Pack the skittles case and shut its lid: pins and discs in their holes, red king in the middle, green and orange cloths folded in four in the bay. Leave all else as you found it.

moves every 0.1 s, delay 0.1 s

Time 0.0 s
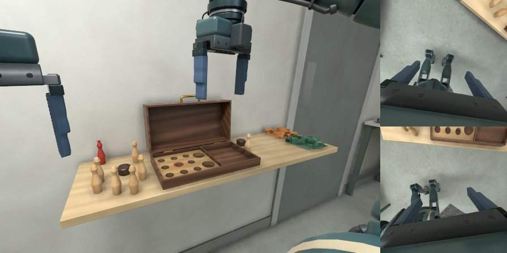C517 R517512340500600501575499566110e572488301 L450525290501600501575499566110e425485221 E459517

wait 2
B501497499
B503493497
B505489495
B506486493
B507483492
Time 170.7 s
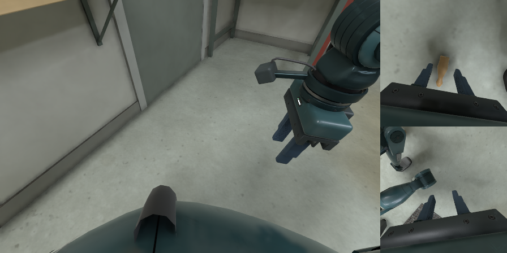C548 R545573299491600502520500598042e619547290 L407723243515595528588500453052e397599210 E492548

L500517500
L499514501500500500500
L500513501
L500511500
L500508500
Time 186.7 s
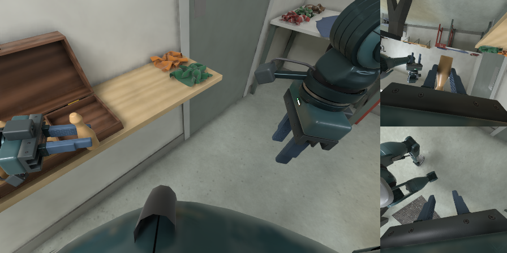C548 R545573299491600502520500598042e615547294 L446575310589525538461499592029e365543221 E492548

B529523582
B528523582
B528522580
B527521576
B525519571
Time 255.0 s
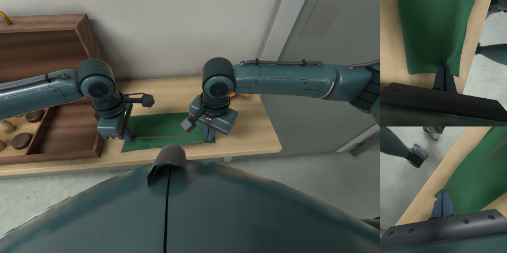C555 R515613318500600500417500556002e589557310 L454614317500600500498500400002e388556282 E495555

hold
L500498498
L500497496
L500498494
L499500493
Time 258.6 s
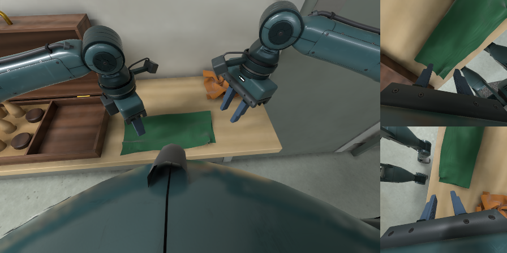C555 R527589322475597493456495590034e609549298 L465599319500600501562500422050e396552291 E495555

R509495501496513506500 L512502504500483500500
R509494501496513506500 L511502504500482500500
R509494501497513506500 L511502504500482500500
R508494502497513506500 L512502504500483500500
R508495502496513505500 L512503504500483500500e511500507
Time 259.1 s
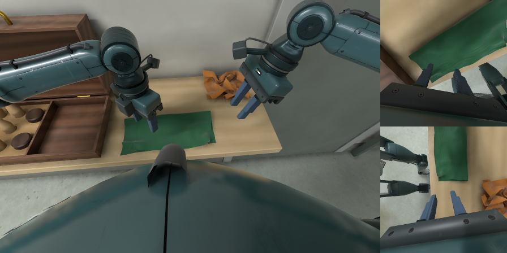C555 R532586323463593495479497598034e617548290 L471600321500600500584500446050e402554295 E495555

R507496502497511504500 L512503504500482500500
R505497501498508503500 L511502504500482500500
R503498500499504502500 L512502504500483500500
L512502504500482500500
L512502504500482500500
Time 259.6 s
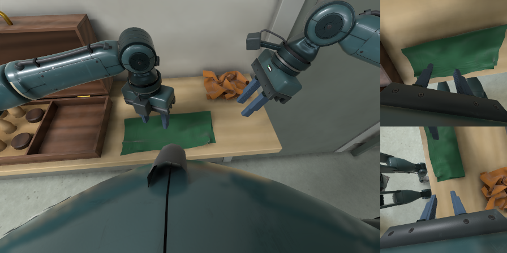C555 R534585323458591496491500600034e620548286 L477602323500600500597500475050e408555298 E495555

L511503504501482500500
L511503504501483500500
L510504503500483500500
L509505503500486499500
L507507502500489500500
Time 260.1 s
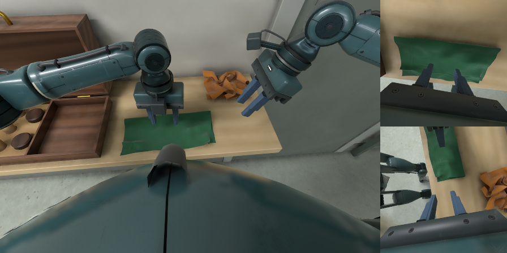C555 R534585323458591496491500600034e620548286 L483604325500600500600500506050e413557300 E495555

L504509502500494500500
L502511501
L501513500
L501513500
L500514500
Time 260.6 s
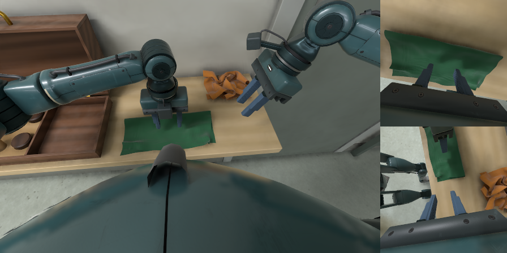C555 R534585323458591496491500600034e620548286 L484610325500600500599500511050e415560299 E495555

L500513500
L500511500
L500507500
L500504500
hold
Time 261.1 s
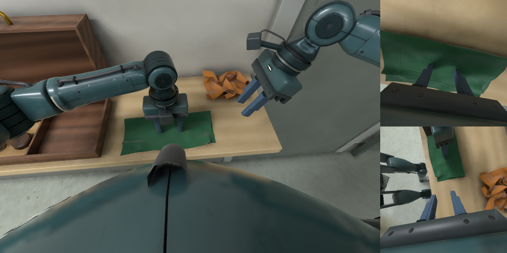C555 R534585323458591496491500600034e620548286 L484615325500600500599500511050e415563299 E495555

hold
hold
L500501500
hold
L500501500
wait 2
L500501500
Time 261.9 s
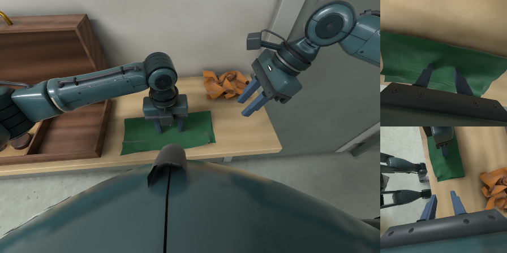C555 R534585323458591496491500600034e620548286 L484615325500600500599500511050e415563299 E495555

L500502500
L500502500
hold
hold
L500502500
L500503500
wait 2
L500503500500500500490
L500503500500500500490
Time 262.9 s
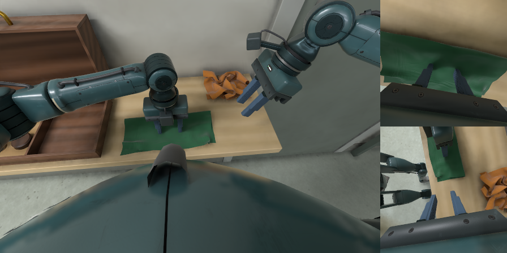C555 R534585323458591496491500600034e620548287 L484615325500600501599500511049e415563299 E495555

L500503500500499500490
hold
L500503500500500500492
hold
hold
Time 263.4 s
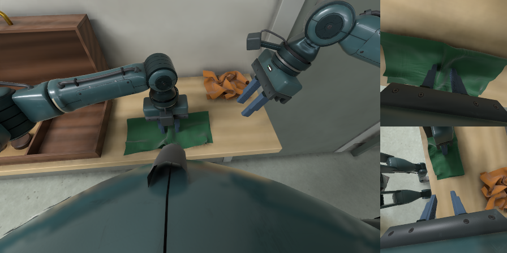C555 R534585323458591496491500600034e620548287 L484615326500600501599500511032e415563299 E495555

hold
L500503499499500500490
L500503499499500500490e499497501
L500503500500500500500e499497501
L499503500500500500503
hold
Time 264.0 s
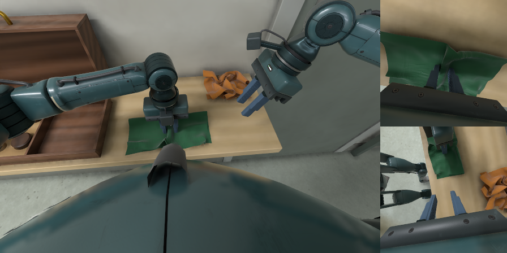C555 R534585323458591496491500600034e620548287 L484615325500600501599500512023e415562299 E495555

L499503500500500500493
L499503500500500500490
hold
hold
L500503500500500501492
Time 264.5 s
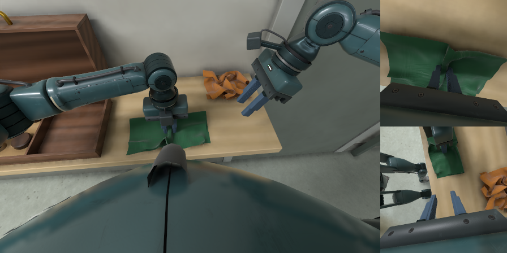C555 R534585323458591496491500600034e620548287 L484615325500600501599500512016e415562299 E495555

L500503500500500501492
L499503500500500500494
L499503500500500500494
L499503500500500500495
L499503500499500500495
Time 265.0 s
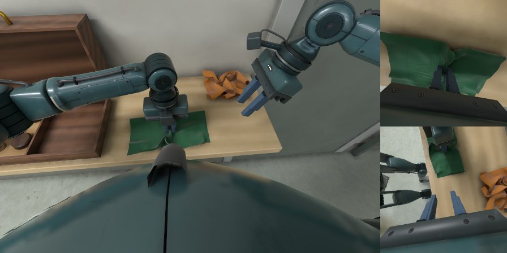C555 R534585323458591496491500600034e620548287 L484615325500600501599500511010e415562299 E495555

L499503500499500500495
hold
L499503500500500501500
L499502500
L499500500
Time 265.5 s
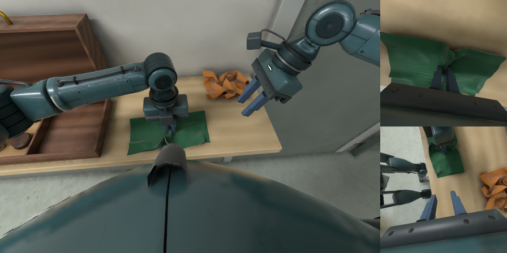C555 R534585323458591496491500600034e620548287 L484615325500600500599500511010e415562299 E495555

L499498500
L499494500
L500489500
L500487500
L500488500
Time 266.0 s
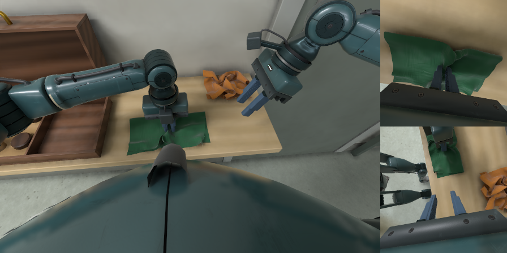C555 R534585323458591496491500600034e620548286 L484612325500600500599500511010e415560299 E495555

L500488500
L500488500
L500488500
L500489500
L500491500
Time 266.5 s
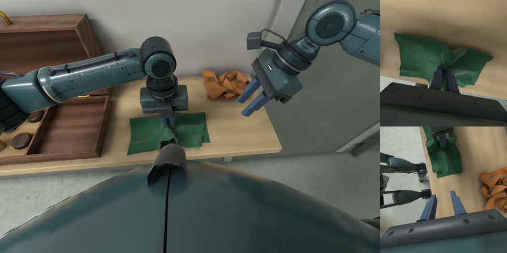C555 R534585323458591496491500600034e620548286 L484606325500600500599500511009e415558300 E495555

L500493500
hold
hold
hold
hold
R493504497500501501466
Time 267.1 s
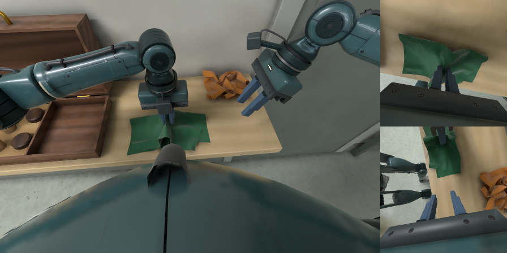C555 R534585323458591496491500600034e620548286 L484603325500600500599500511009e415557300 E495555

R486509494500503502500
R478516490500504503500
R472519487500505504500
R468521485500506504500
R468521485500506504500
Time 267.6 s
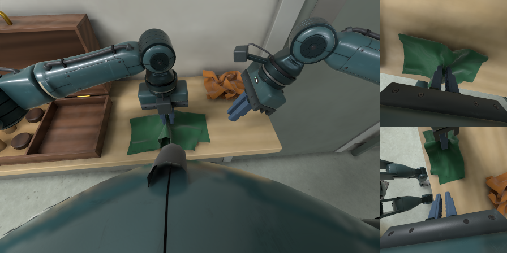C555 R524592319454589499498500600001e617553289 L484603325500600500599500511009e415557300 E495555

R468521486500506504500e486514511
R469521486500506504500
R469521486500506504500
R470520487500506504500
R477518491500504503500
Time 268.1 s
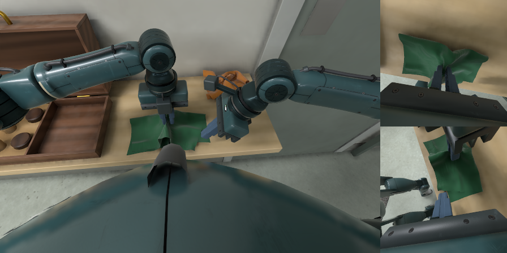C555 R507603311448585504509500600000e608562295 L484603325500600500599500511009e415557300 E495555

R485515495501502502500
R491514498
R493512500500501500500
R495509501
R496507501
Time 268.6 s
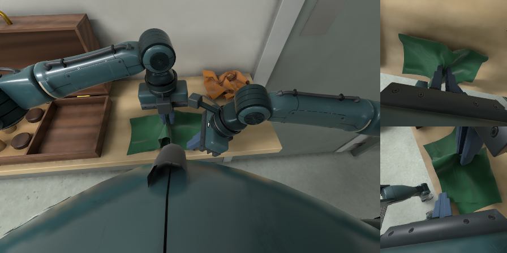C555 R500610310446584507512500599000e604568296 L484603325500600500599500511009e415557300 E495555

R498504500
hold
hold
R500502501
R500503501
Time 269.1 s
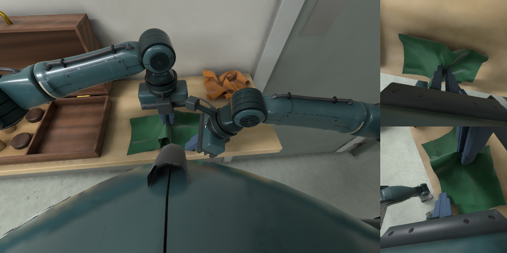C555 R500612310446584507512500599000e603569296 L484603325500600500599500511009e415557300 E495555

R500503501
hold
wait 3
R500501500
hold
hold
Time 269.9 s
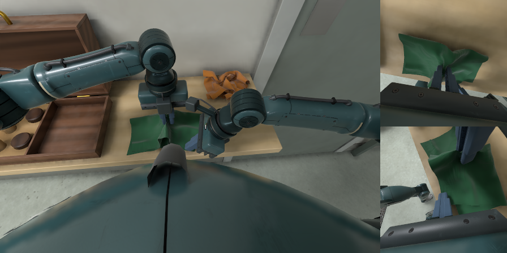C555 R500613310446584507512500599000e603569296 L484603325500600500599500511009e415557300 E495555

hold
hold
R500501500
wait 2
R502501500 L500502500
R503501501 L500503500
R505501502 L500506500
R507501502 L500507501
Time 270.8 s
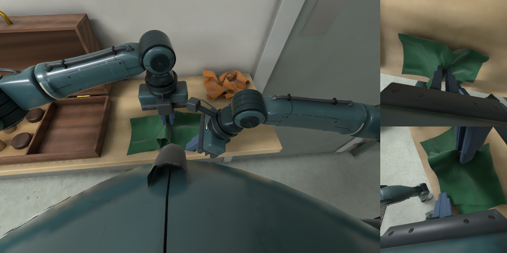C555 R501613310446584507512500599000e604569295 L484605325500600500599500511009e415558300 E495555

R508501502 L500508501
R507501502 L500508500
R507501502 L500508500
R508501502 L500508500
R508501503 L500508500
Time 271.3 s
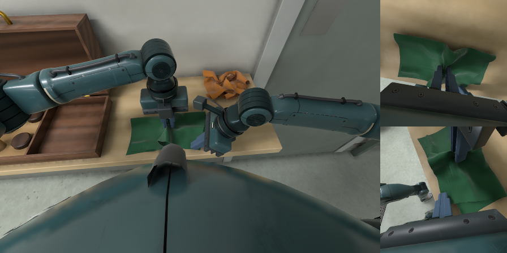C555 R505613311446584507512500599000e608567293 L484609325500600500599500511009e415560300 E495555

R507501503 L500508500
R507501502 L500508500
R508501502 L500508500
R506501502 L500506500
R504501501 L500505500
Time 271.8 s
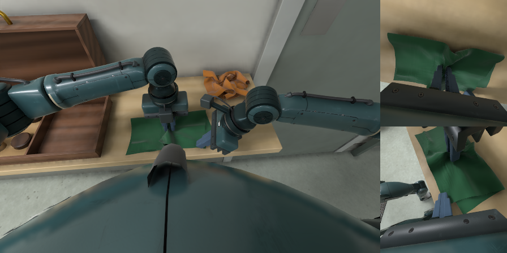C555 R508613313446584507512500599000e610566291 L484613325500600500599500511009e415562299 E495555

hold
hold
R501501500
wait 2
R500501501 L500500502
R501501503 L500499503
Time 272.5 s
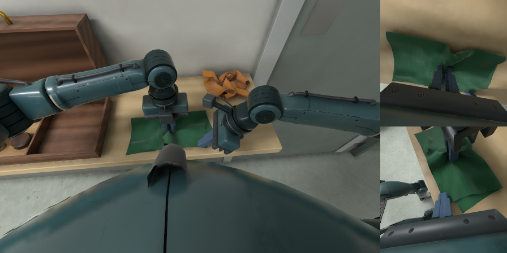C555 R509613313446584507512500599000e611565290 L484614325500600500599500511010e415562299 E495555

R501501505 L500499505
R501501506500500500500 L500499506
R501501506 L500499507
R501501506 L500498506
R501501506 L500498505
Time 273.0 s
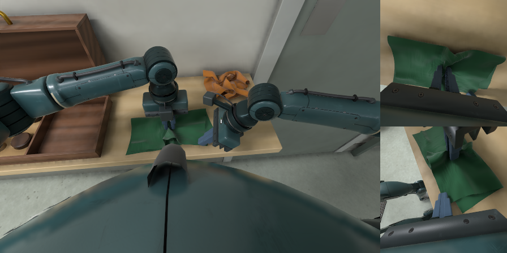C555 R509613315446584506512500599000e611565291 L484613328500600500599500511009e416561300 E495555

L499499504
R501501503
hold
hold
hold
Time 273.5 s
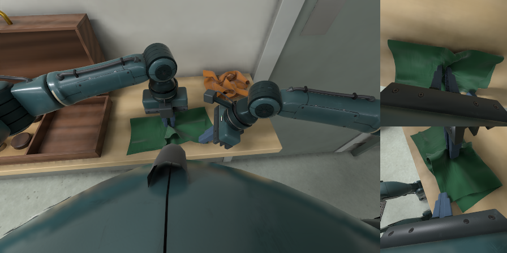C555 R510613316446584507512500599000e611565291 L484612329500600500599500511010e416561300 E495555

L500500500500500500526
hold
hold
hold
hold
hold
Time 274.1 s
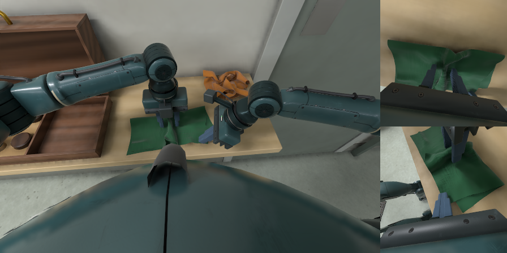C555 R510613316446584507512500599000e611565291 L484612329500600500599500511036e416561300 E495555

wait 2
R501501501 L500498499
R502501502 L500496497
R504501503 L500493496
R505501504 L501490495
R505501504 L501489495
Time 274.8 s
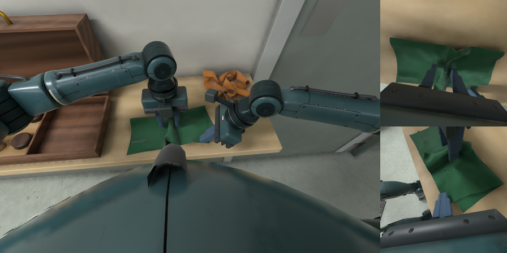C555 R511613317446584507512500599000e612564290 L484610328500600500599500511036e415560300 E495555

R505501505 L501489494
R506501505 L500489494
R506501505 L500489494e497493501
R506501504 L500490495e499492502
R505501504 L500490495
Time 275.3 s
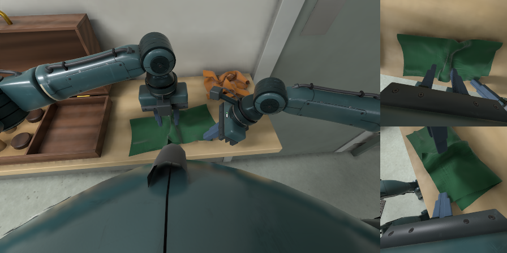C555 R514613319446584507512500599000e613563289 L484604325500600500599500511036e414557300 E495555

R505501504 L501489494
R505501504 L501489494
R505501504 L500492495
R504501503 L500494497
R502501502
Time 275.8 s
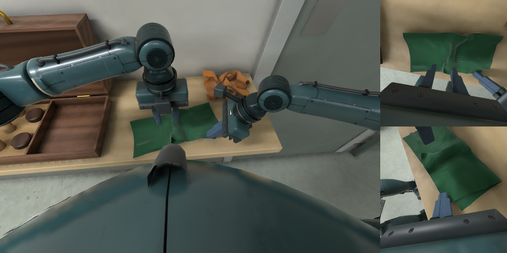C555 R516613321446584507512500599000e615562288 L484599322500600500599500511036e414555301 E495555

hold
hold
R501499501500503498532 L496503497502497501494
R501497501499507497500 L491507494504494501500
R501494502499511495500 L485512490507491501500
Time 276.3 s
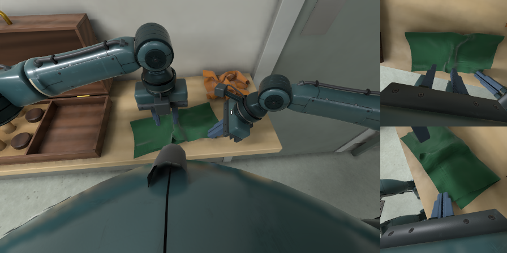C555 R517612321448585509517500599011e614562288 L483600321499600503599501516029e412556300 E495555

R502492502499514494500e496495507 L481514488509489502500
R502492502498516493500e495495509 L479515487509488502500
R501494501498516493500 L480515487509488502500
R500496500497516493500 L483516489507490502500
R500497500496516494500 L486514492505493502500
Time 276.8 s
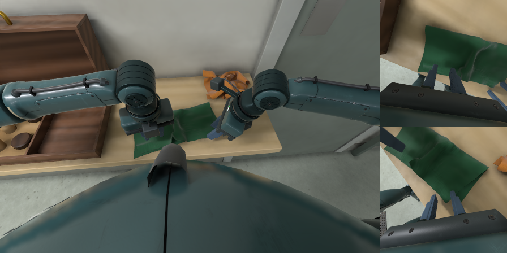C555 R517609322462591518543500590032e611561293 L473608314493598518594500535030e403560294 E495555

R499499500494516495500 L490513495
R498500500494516495500 L494512496
R498501499494515495500 L496510497
R498501499494515496500 L497507498
R497501499494516496500
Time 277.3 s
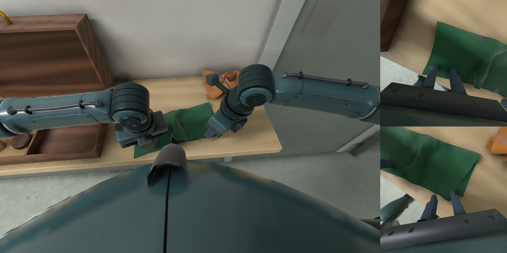C555 R517609321475595517567505574032e604563299 L469613312492598520593500538030e400563290 E495555

R497501499495516495500
R497501498495515495500 L500500500
R497501498494515495500
R497501498494516495500
R497501498494516495500
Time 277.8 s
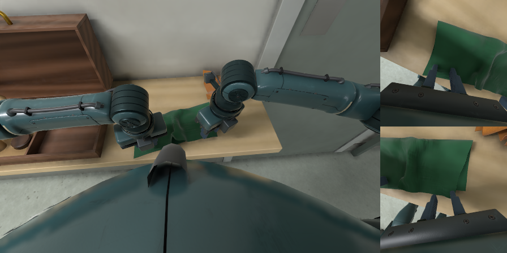C555 R515610321487598512586505551032e595565304 L469614312492598519593500538030e400563290 E495555

R497501498494516496500
R497501498494516496500e486499508
R497501498494516495500
R496501498495515495500
R497501498496512496500
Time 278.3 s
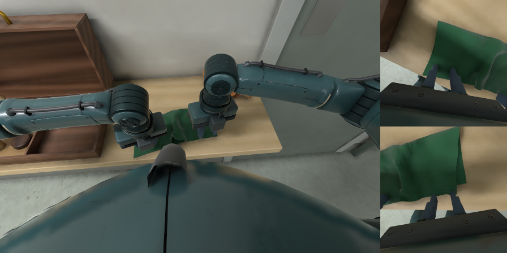C555 R513610319498600503597502524032e588565307 L469613312492598519593500538029e400562290 E495555

R498501499497508497500
R499500499498504499500
hold
hold
R500500500500500500500
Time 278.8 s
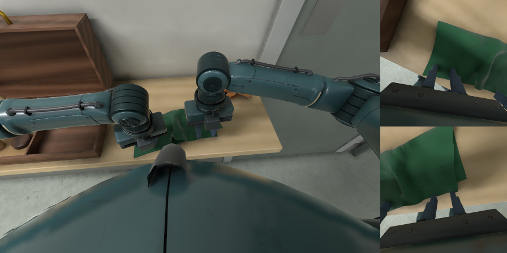C555 R513610319500600500599500516032e586566308 L469613312492598519593500537030e400562290 E495555

hold
R501501501502500500500
R501502502505500501500 L500501500
R502504503508500502500
R503505504511500502500 L500501500
R503505504512500502500 L500501500
R502504504512500502500
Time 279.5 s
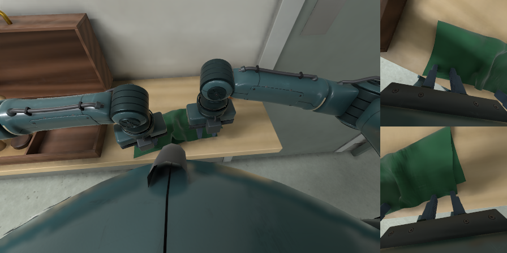C555 R514612320498599513599500516032e589566306 L469614312492598519593500538030e400563290 E495555

R502503503509500502500 L500501500
R501502502506500501500 L500501500
R501501502504500500500
hold
R500500500500500500500
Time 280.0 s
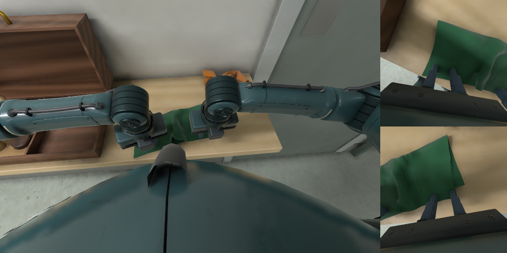C555 R514613322496596526599500516032e591567305 L469614312492598519593500538030e400563290 E495555

hold
hold
R500501500 L500501500
R500502500
L500501500
hold
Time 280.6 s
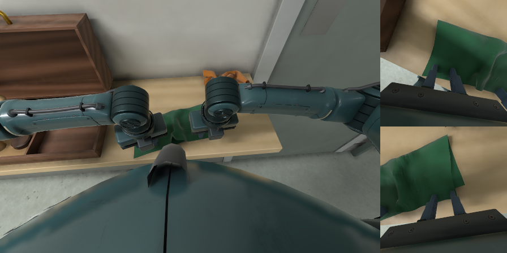C555 R514614322496597526599500516032e591567305 L469614312492598520593500537030e400563290 E495555

hold
hold
R500501500 L500501500
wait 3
R500501500500500500490
R500501500500500500490
hold
R501501500500500500503
R500501500500500500494
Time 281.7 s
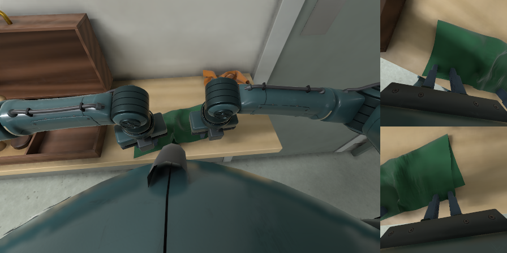C555 R514614322496597526599500516022e591567305 L469614312492598520593500537030e400563290 E495555

R500501500500500500490
hold
R500501501500500500503
R500501501500500500492
R500500500500500500492
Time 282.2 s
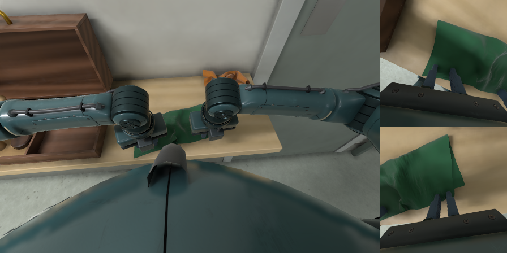C555 R514614322496597526599500516018e591567305 L469614312492598520593500537030e400563290 E495555

R500501500500500500491
hold
R500500501500500500495
hold
R500501500
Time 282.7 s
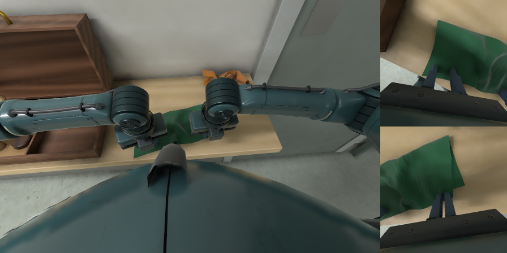C555 R514614322496597526599500516002e591567305 L469614312492598520593500537030e400563290 E495555

hold
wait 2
R501499501
R501497502500498500500
R502495504500497500500
R503494506500497500500
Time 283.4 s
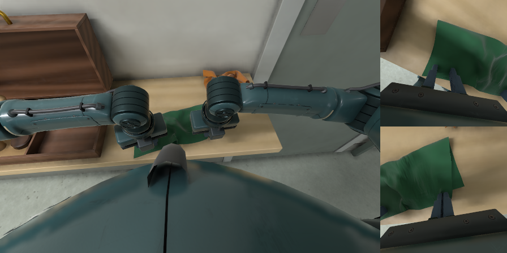C555 R515613322495597526598500518002e592567305 L469614312492598520593500537030e400563290 E495555

R503495507500496500500
R502497507500495500500
R502499508500495500500
R503500509500495500500
R503501509500494500500
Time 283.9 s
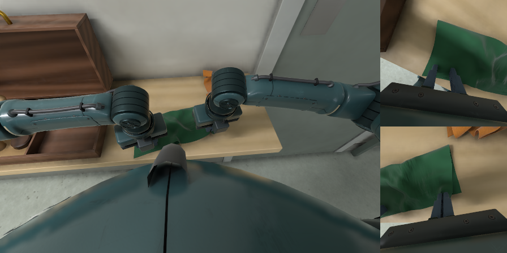C555 R516611326493597525597500526002e594565304 L469614312492598520593500537030e400563290 E495555

R502501509500494500500
R502502509500494500500
R502502508500494500500
R502501507500495500500
R501501505500497500500
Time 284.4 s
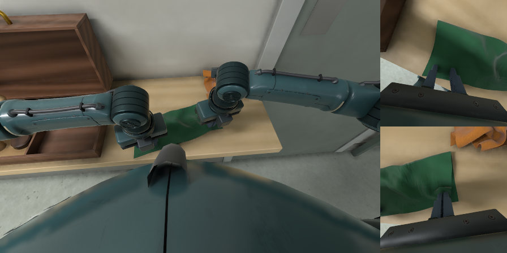C555 R517612331491597524593500536002e596563304 L469614312492598520593500537029e400563290 E495555

R500501503500498500500
hold
hold
R501499500
R501499501500499500500
R501498503500498500500
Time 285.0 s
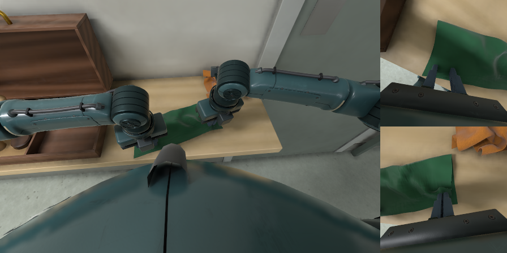C555 R518612332490597524593500538002e596563304 L469614312492598520593500537030e400563290 E495555

R501498505500498500500
R501498505500498500500
R501498505500498500500
R501498504500498500500
R502498503
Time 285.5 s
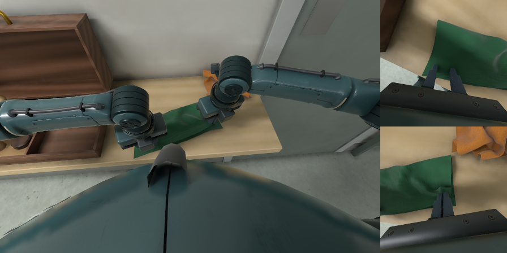C555 R518611334489597524591500542002e597562304 L469614312492598520593500537030e400563290 E495555

hold
R501500501
hold
hold
R500502500
